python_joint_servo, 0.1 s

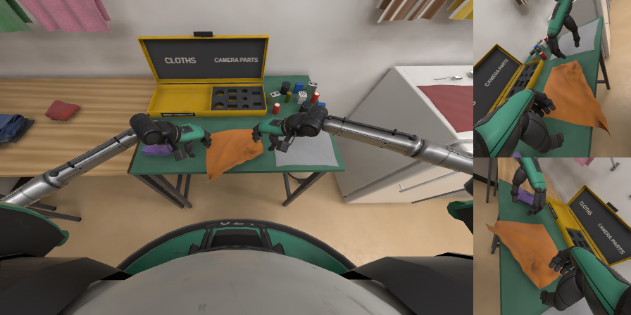R joints 55 57 -79 113 55 -40 13, 435 -102 74, 2 4 -100, 67 74 4, 48, tips 15 16 124, 21 78 125, 4 78 126, -12 79 122, -28 81 110. L joints 23 56 -45 119 50 -53 5, 408 135 74, 1 0 -100, -71 70 -1, 48, tips 15 -16 124, 21 -78 126, 4 -78 126, -13 -78 121, -28 -80 109. Torso joints 327. Base. Head 0 57. Camera 90 0 567, 50 0 -87, 0 -100 0
right.servo_j([0.956, 0.989, -1.371, 1.965, 0.961, -0.697, 0.225])
right.gripper.move(0.048)
right.move_thumb(0.015, 0.016, 0.124)
right.move_index(0.021, 0.078, 0.125)
right.move_middle(0.004, 0.078, 0.126)
right.move_ring(-0.012, 0.079, 0.122)
right.move_little(-0.028, 0.081, 0.110)
left.servo_j([0.404, 0.970, -0.779, 2.081, 0.865, -0.919, 0.084])
left.gripper.move(0.048)
left.move_thumb(0.015, -0.016, 0.124)
left.move_index(0.021, -0.078, 0.126)
left.move_middle(0.004, -0.078, 0.126)
left.move_ring(-0.013, -0.078, 0.121)
left.move_little(-0.028, -0.080, 0.109)
torso.move(0.327)
base.move(0.000, 0.000, 0.000)
head.move(-0.002, 0.998)

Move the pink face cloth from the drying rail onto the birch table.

right.servo_j([1.025, 0.918, -1.398, 1.820, 1.213, -0.685, -0.094])
right.move_thumb(0.014, 0.016, 0.124)
right.move_middle(0.004, 0.078, 0.125)
right.move_ring(-0.013, 0.079, 0.121)
right.move_little(-0.028, 0.081, 0.109)
left.servo_j([0.500, 0.918, -0.809, 1.954, 1.029, -0.924, -0.146])
left.move_thumb(0.015, -0.015, 0.124)
left.move_middle(0.004, -0.078, 0.125)
left.move_ring(-0.013, -0.079, 0.121)
left.move_little(-0.028, -0.081, 0.109)
head.move(0.001, 0.998)
